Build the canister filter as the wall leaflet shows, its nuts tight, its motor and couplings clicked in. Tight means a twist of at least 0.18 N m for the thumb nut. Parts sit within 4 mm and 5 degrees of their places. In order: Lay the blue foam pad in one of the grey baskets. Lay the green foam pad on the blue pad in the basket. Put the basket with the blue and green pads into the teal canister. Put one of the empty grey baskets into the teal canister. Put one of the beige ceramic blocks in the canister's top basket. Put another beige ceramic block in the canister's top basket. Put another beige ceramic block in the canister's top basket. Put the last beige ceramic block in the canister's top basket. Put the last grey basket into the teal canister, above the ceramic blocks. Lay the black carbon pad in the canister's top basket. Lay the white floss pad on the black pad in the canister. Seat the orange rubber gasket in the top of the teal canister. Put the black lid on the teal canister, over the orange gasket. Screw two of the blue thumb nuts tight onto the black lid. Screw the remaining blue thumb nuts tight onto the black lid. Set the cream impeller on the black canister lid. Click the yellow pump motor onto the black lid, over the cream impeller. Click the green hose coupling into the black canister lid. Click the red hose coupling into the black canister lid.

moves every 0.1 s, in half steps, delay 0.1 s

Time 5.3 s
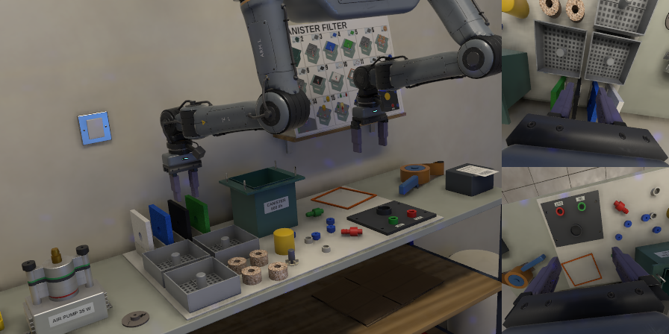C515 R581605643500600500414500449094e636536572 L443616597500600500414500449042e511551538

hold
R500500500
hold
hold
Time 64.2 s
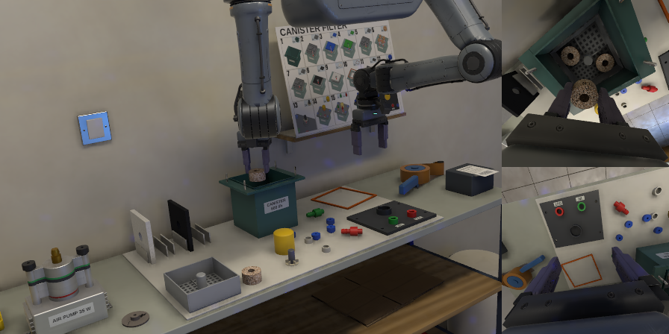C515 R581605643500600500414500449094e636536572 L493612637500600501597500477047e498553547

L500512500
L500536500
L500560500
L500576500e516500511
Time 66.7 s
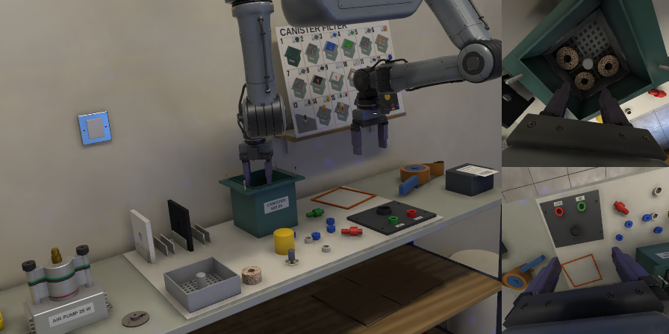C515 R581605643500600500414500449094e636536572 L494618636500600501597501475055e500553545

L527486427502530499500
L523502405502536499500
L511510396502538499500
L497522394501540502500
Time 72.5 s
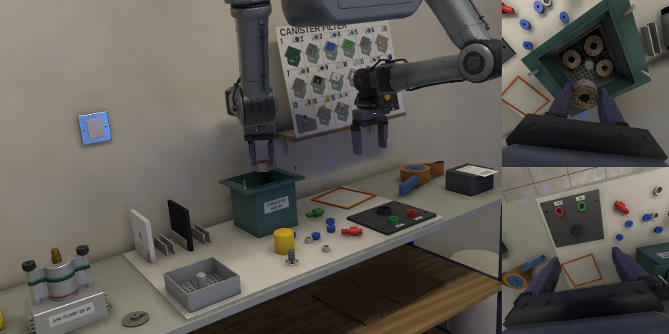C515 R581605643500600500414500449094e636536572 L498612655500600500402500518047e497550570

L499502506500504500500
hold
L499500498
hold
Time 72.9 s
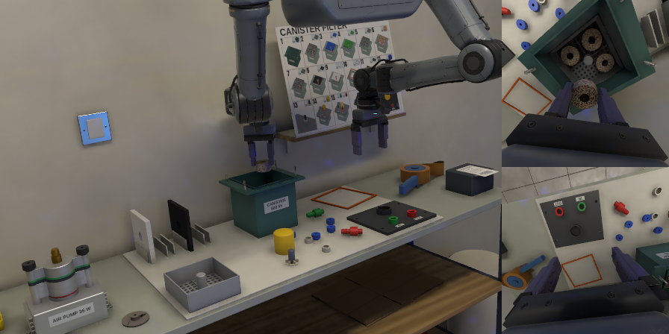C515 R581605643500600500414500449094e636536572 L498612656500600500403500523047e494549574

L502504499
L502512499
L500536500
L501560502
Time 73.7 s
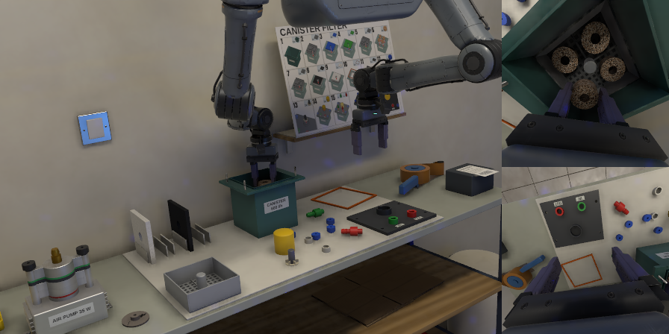C515 R581605643500600500414500449094e636536572 L498634656500600500403500522047e483546578

L500544500
L498520501502502499510
L500508500500502500508
L500502500500500500500
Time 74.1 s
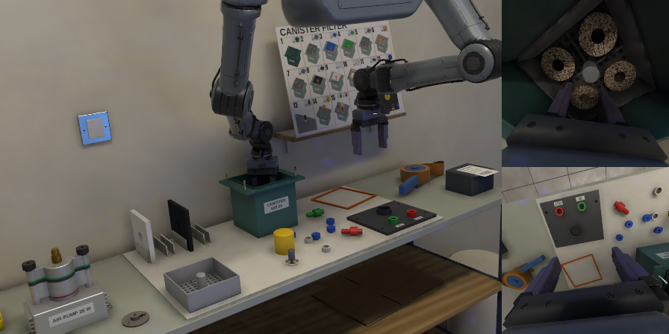C515 R581605643500600500414500449094e636536572 L498640656500600500403500523047e483545580

hold
hold
hold
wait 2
L500484500
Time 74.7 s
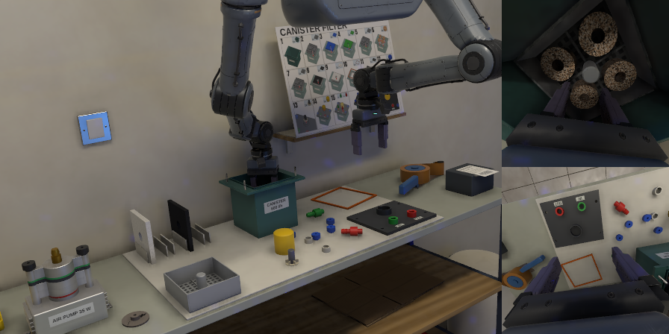C515 R581605643500600500414500449094e636536572 L498640656500600500403500523055e483545580

L502464499
L502438499
L502418499
L496412495500498500500
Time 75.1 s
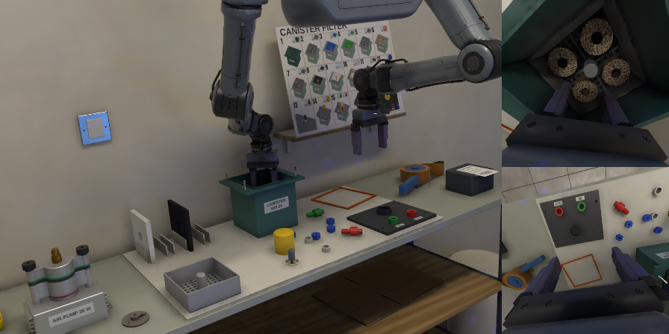C515 R581605643500600500414500449094e636536572 L498632656500600500403500523055e483547577

L492418486498496501495
L479446463498488501500
L468474442498480501500
L460492418500472503500
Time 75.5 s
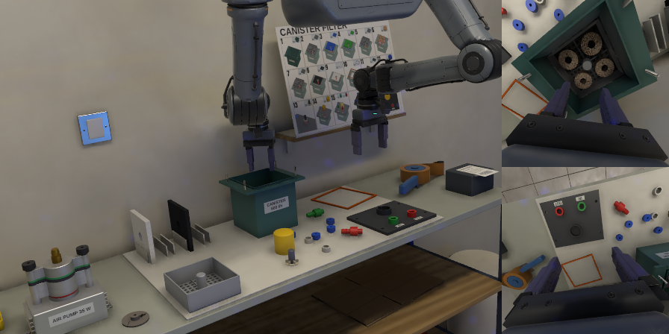C515 R581605643500600500414500449094e636536572 L495615650500600501401500516050e494551566

L457498404501468502500
L459502398500466500500
L464504397500464500500
L468508396499464498500
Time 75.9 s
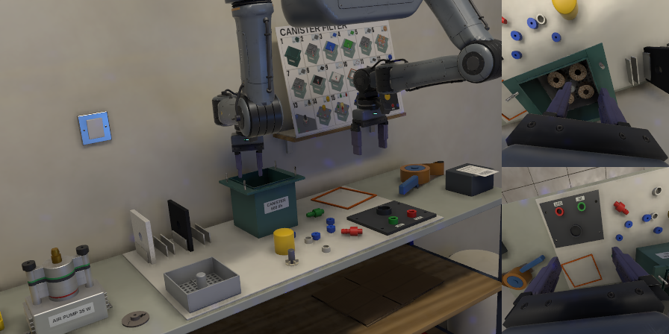C515 R581605643500600500414500449094e636536572 L487614632499600501400499495050e499553550

L470512395499462498500
L469518397499460498500
L465522398498460497500
L463526402498458497500
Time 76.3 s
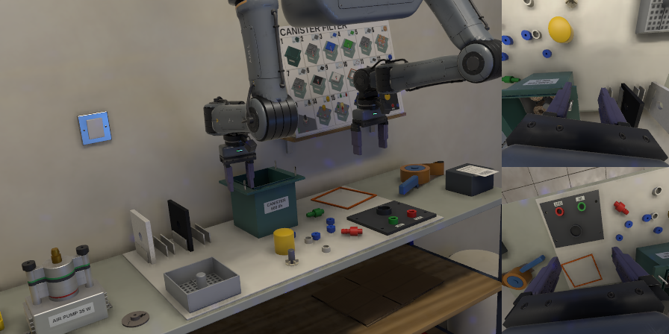C515 R581605643500600500414500449094e636536572 L479617606501600500407501462050e507549526

L461530404499458498500e502478433
L459534403499458498500e493476435
L458536406497458500500e502474443
L462536408498458501500e507474450
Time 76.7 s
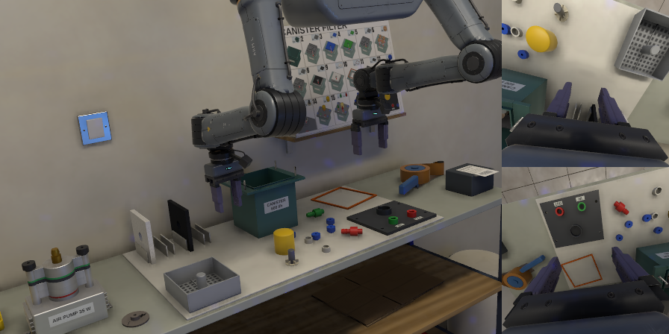C515 R581605643500600500414500449094e636536572 L471623587502600500422502437050e507546515

L461538406498458501500e508476454
L458538406498458501500e509478463
L460538408501458502500
L461542409502458503500
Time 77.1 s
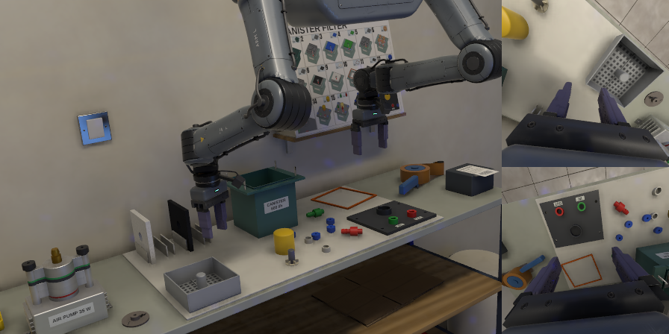C515 R581605643500600500414500449094e636536572 L462632566502600499447500415050e509540506

L466544416500462503500
L474538439500472503500
L483530465500484503500
L493516485498494501500
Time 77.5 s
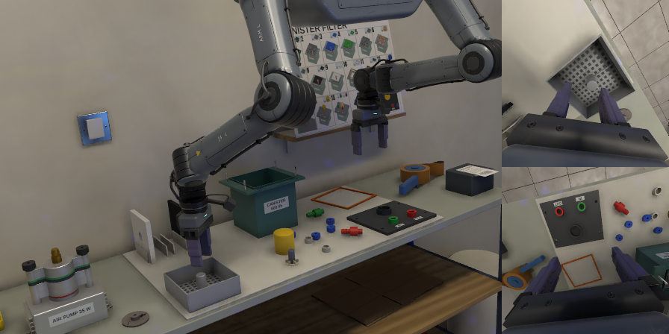C515 R581605643500600500414500449094e636536572 L454641548501600500472501404050e511538503

L499504496
L500500500500500500500
hold
hold
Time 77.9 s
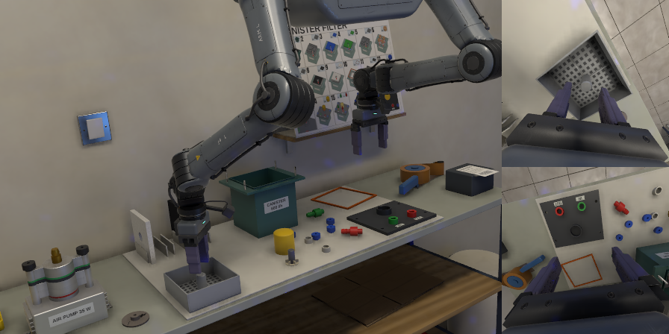C515 R581605643500600500414500449094e636536572 L453643546500600500475500403050e510538503

L502506499500498500500
L502516499
L502530499500498500500
L500540497
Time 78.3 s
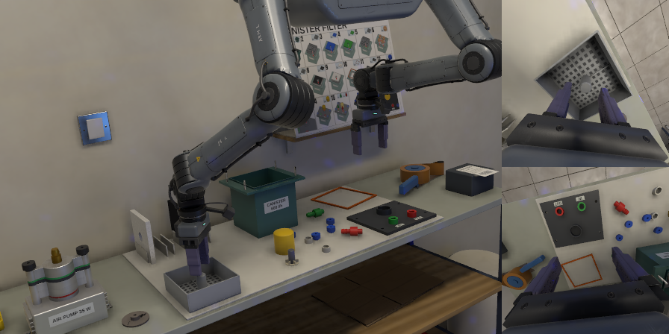C515 R581605643500600500414500449094e636536572 L454645546500600500476500403050e510539503

L500536497500498500500
L498522501
L498510501
hold
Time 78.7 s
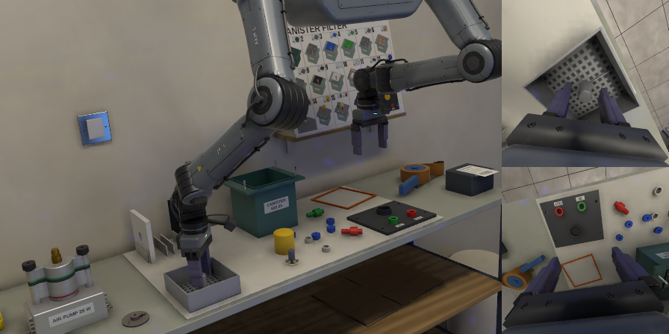C515 R581605643500600500414500449094e636536572 L454652546501600500477500403050e507540505

L500500500
L500500500500500500464
hold
hold
hold
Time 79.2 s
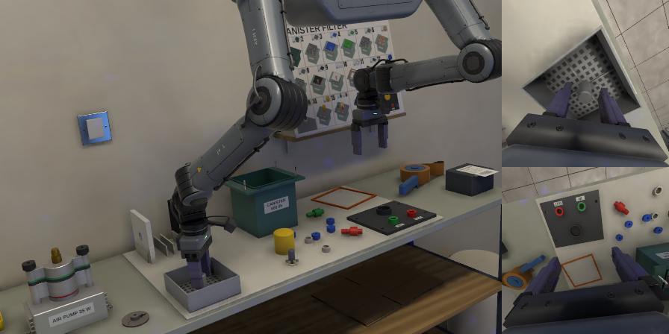C515 R581605643500600500414500449094e636536572 L454653545501600500477500403039e507540505

hold
hold
hold
hold
L501470502
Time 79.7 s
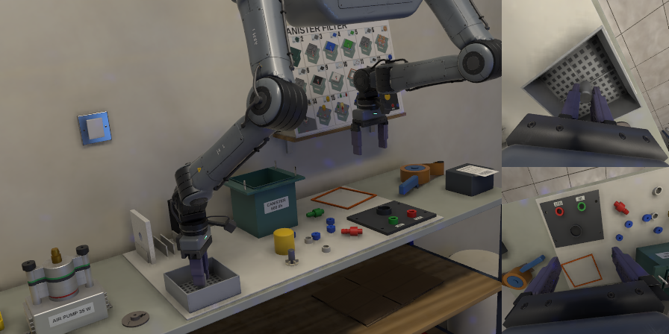C515 R581605643500600500414500449094e636536572 L454653545501600500477500403023e507540505

L504440509
L517430525501500502500
L529430548501502502500
L541436567
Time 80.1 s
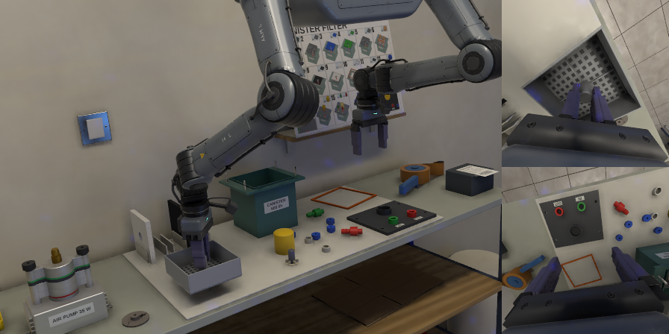C515 R581605643500600500414500449094e636536572 L457638551500600501477500403023e515538503

L545440579501502502500
L548442579503502500500e524498509
L547442578503502500500e521502511
L545442579504502499500e521504517
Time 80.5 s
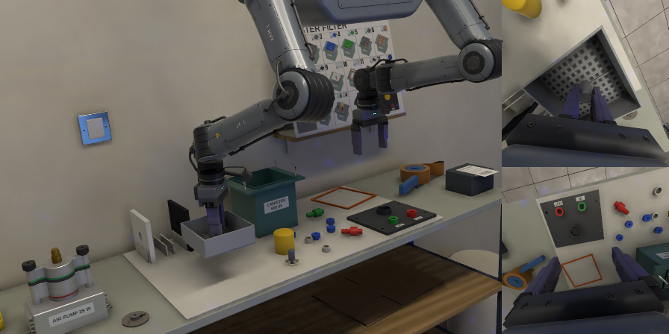C515 R581605643500600500414500449094e636536572 L466626566499600502475501403023e520537505

L549440581504502499500e516506521
L548440582504502499500
L545442582503502498500
L544446584503502498500
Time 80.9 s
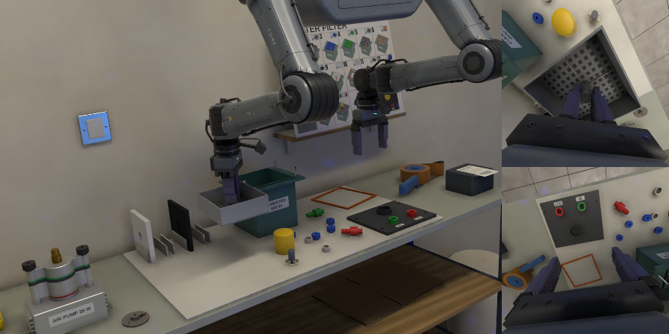C515 R581605643500600500414500449094e636536572 L478611587500600505474504404023e524540511

L542450588
L539456591
L537464595500500497500
L535474599
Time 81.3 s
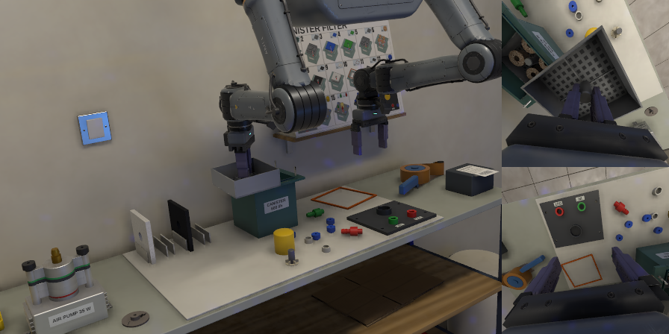C515 R581605643500600500414500449094e636536572 L486602604500600505473505404023e518544517

L533484603499498498500
L526494603494496499500
L523502606494496499500
L519514604497498500500
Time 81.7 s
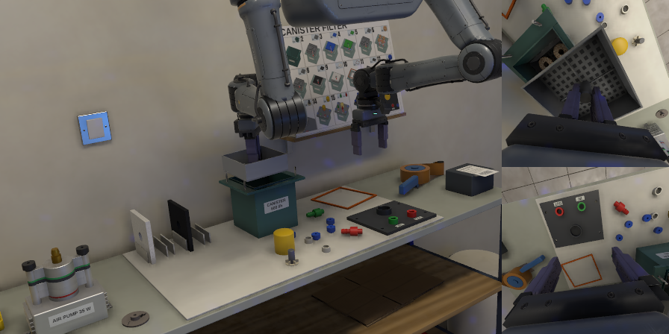C515 R581605643500600500414500449094e636536572 L493600630501600502476502403023e508552542

L515526595498498501500
L509536568498498501500
L505538539
L501526514
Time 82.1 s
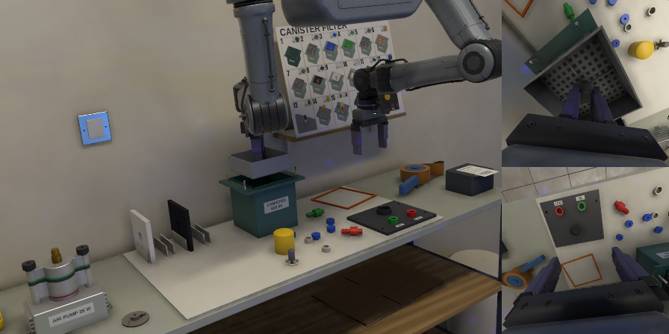C515 R581605643500600500414500449094e636536572 L496607646500600500477500403023e501552557

hold
hold
hold
L500502500
L501506502
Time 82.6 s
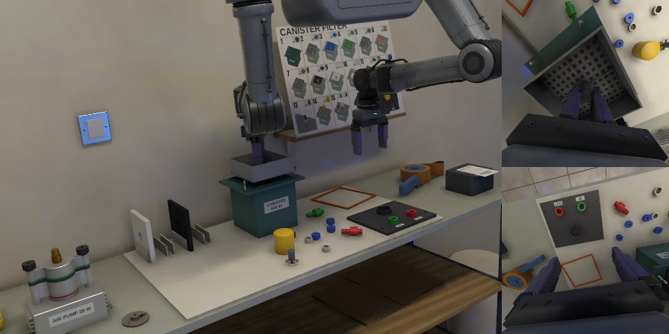C515 R581605643500600500414500449094e636536572 L496608646501600500477501403023e501552557

L501514502498500501500
L500524500
L500540500
L500552500
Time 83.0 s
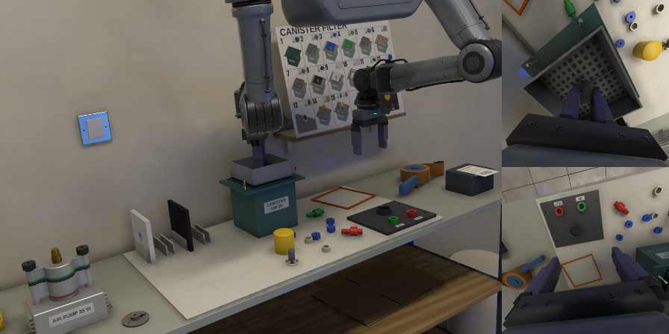C515 R581605643500600500414500449094e636536572 L496612646500600500477500403023e499552557

L500556500
L500552500
L500534500
L500518500500500500515
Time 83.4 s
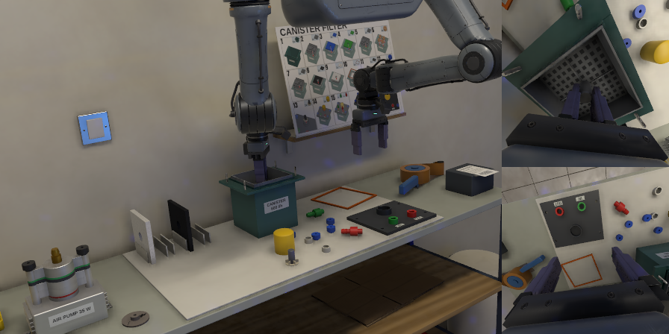C515 R581605643500600500414500449094e636536572 L496624646500600499477499403023e496552559

hold
hold
hold
hold
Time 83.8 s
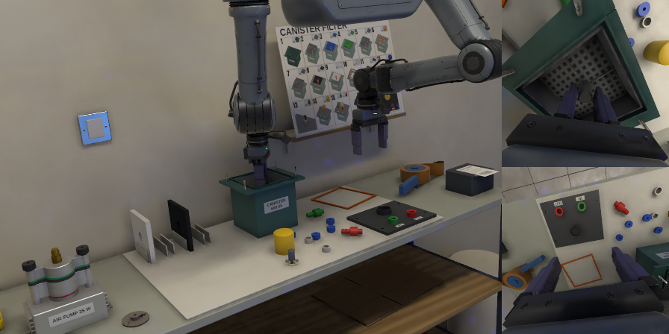C515 R581605643500600500414500449094e636536572 L496626647500600500477500403037e495552559

hold
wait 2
L500470500
L496444498500500500504
L484444492499506498500
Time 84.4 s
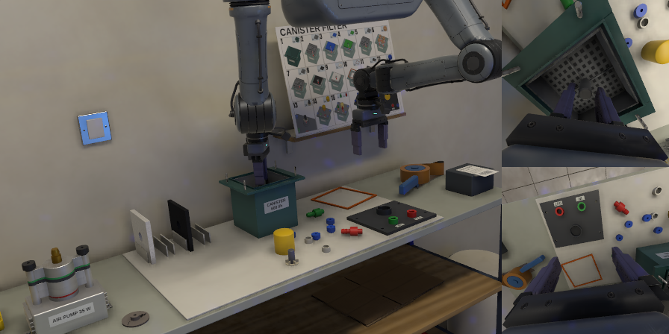C515 R581605643500600500414500449094e636536572 L496620646500600500477500403038e497552558

L466454486500512500500
L439466476500522500500
L413476466500530500500
L402480461501534502500
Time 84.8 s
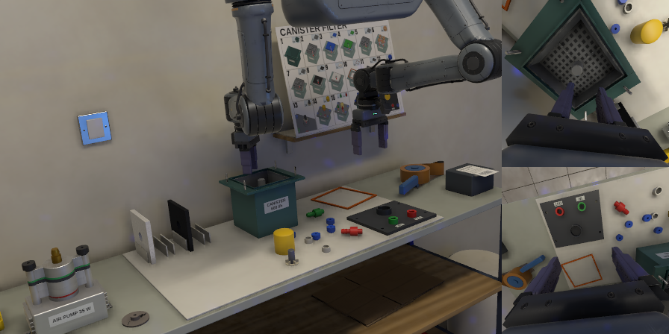C515 R581605643500600500414500449094e636536572 L485612642500600500465500406042e499553555

L400486461501536502500e502500503
L400500461500536503500
L399512464498534501500
L400522461498534501500
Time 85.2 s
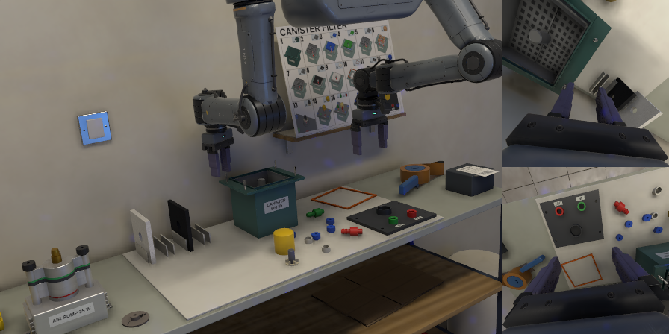C515 R581605643500600500414500449094e636536572 L463611633499600501440500420042e500553554

L401528463498534501500
L401532463500534500500
L408532465500534500500
L428530472499526498500
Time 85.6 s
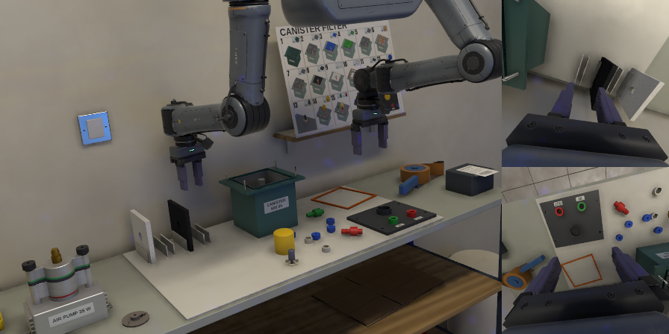C515 R581605643500600500414500449094e636536572 L438618624500600500419500441042e486552555

L450524480499516498500
L477514493500508500500
L495504496
hold
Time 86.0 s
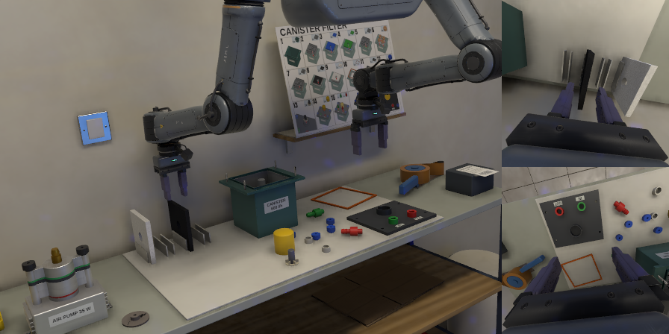C515 R581605643500600500414500449094e636536572 L432622621500600500415500448042e480550555

hold
L500514503
L500530503
L500538500
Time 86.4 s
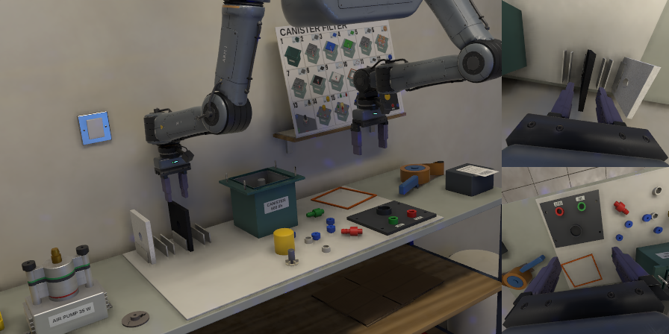C515 R581605643500600500414500449094e636536572 L432624622500600500415500447042e479550554

L500538500
L500524500
hold
hold
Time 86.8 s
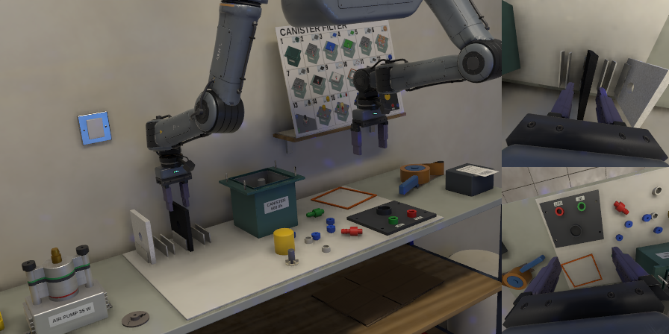C515 R581605643500600500414500449094e636536572 L432630622500600500415500447042e475549553

L499500498500500500465
L500500500
hold
hold
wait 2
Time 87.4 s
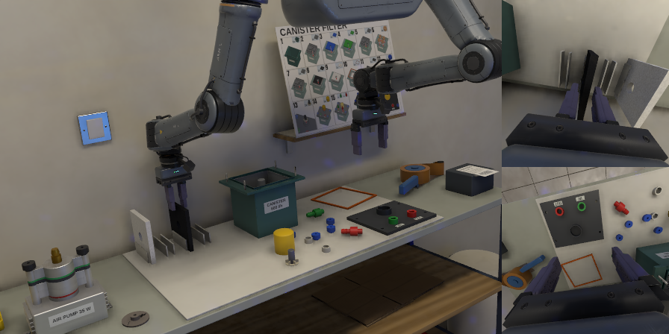C515 R581605643500600500414500449094e636536572 L432630622500600500415500447020e475549553

hold
hold
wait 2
L500476500500500500497
L503450500501498502500
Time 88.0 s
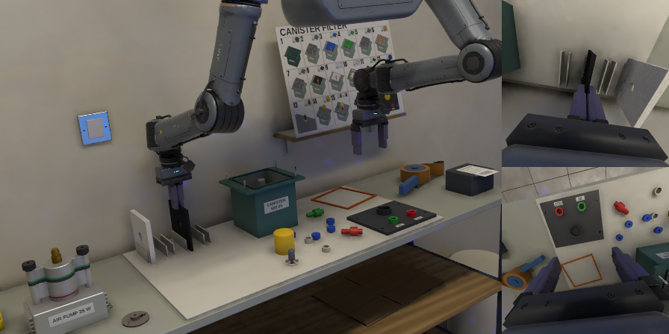C515 R581605643500600500414500449094e636536572 L432630622500600500415500447006e475549553

L508434501506492505500
L519426498513484507505
L532432493521470511500e566512452
L542442493531458514500
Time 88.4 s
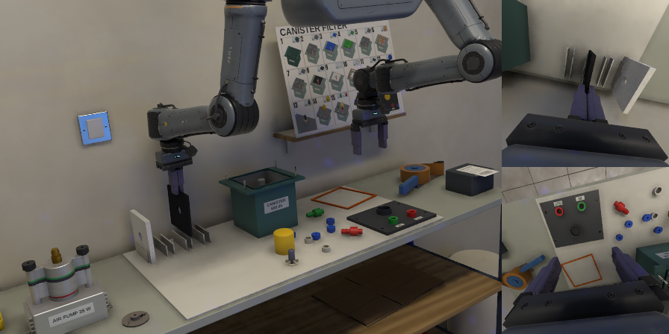C515 R581605643500600500414500449094e636536572 L435614622495600507420501439005e489552548

L550442492538452514500
L554436494541452511500
L559434495544454504500
L562436495546456498500
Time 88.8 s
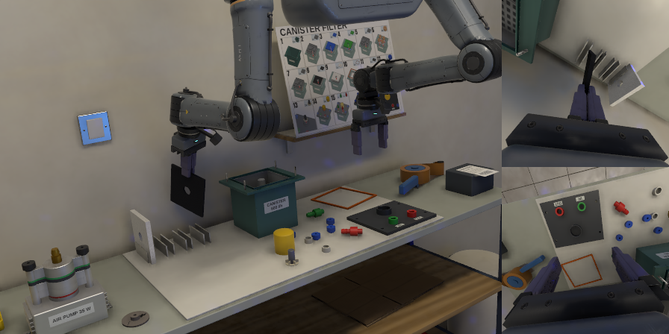C515 R581605643500600500414500449094e636536572 L444603620481594527443511419006e495550528

L570444497548456494500
L577454499547458492500
L585470503547460489500
L594486511547462489500
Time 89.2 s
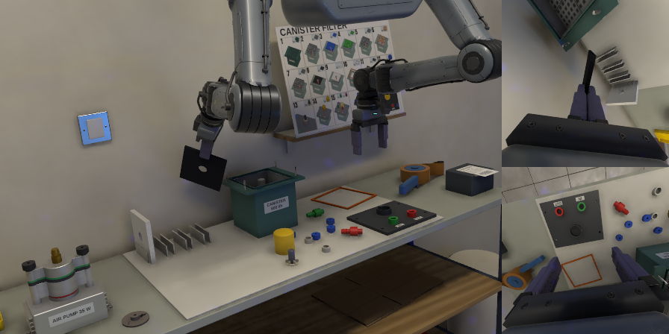C515 R581605643500600500414500449094e636536572 L459590619471582550472543414006e496540504

L597502521546464490500
L597516531544468489500
L594524541544470489500
L591530546543474487500
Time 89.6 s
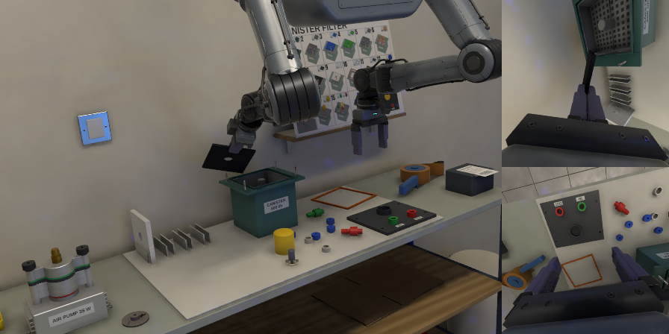C515 R581605643500600500414500449094e636536572 L480590624462564567499572430006e517536502

L585540548543476487500
L571546547539480488500
L547544532528488491500
L525536516516494495500
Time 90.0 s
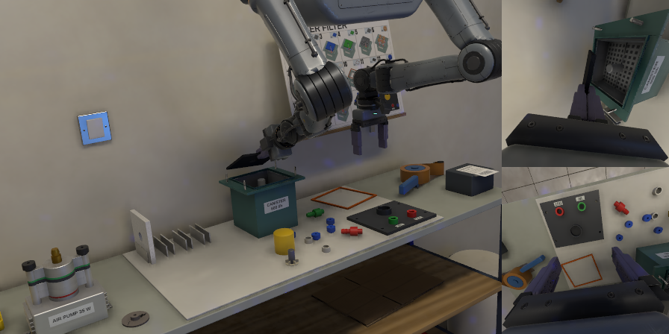C515 R581605643500600500414500449094e636536572 L500600635453544577519590461006e533538514

L509522506
hold
hold
hold
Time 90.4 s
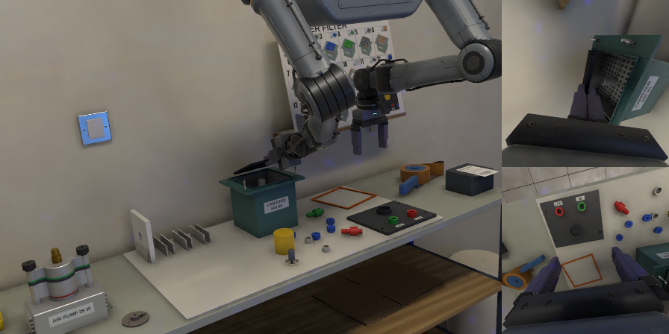C515 R581605643500600500414500449094e636536572 L502604636452541578521591465006e533538516

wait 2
L500502500
L500508500
L498516501
L498522501
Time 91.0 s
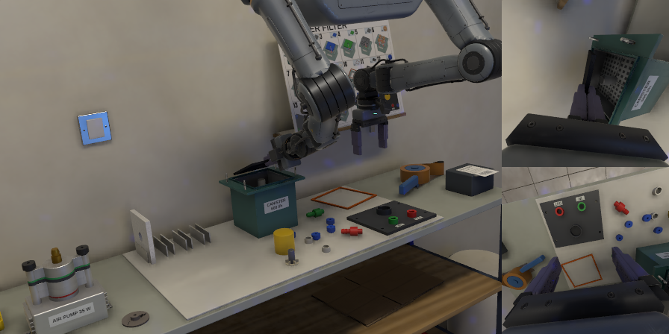C515 R581605643500600500414500449094e636536572 L502605636452541578521591465006e533539517

L498528501
L500532500
L500532500502500499500
L500530500e489510511
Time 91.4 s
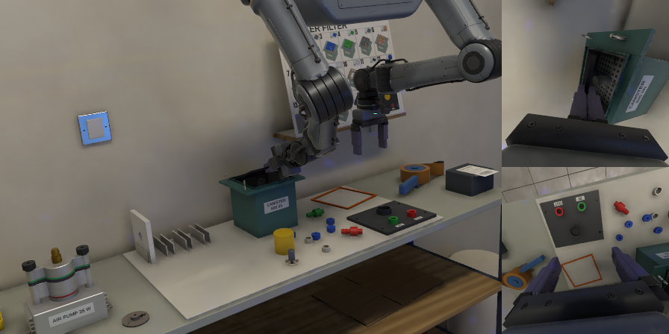C515 R581605643500600500414500449094e636536572 L502610636452541578521591465006e532540519

L500522500
L500514500500500500510
L502508499500500500508
L500502500
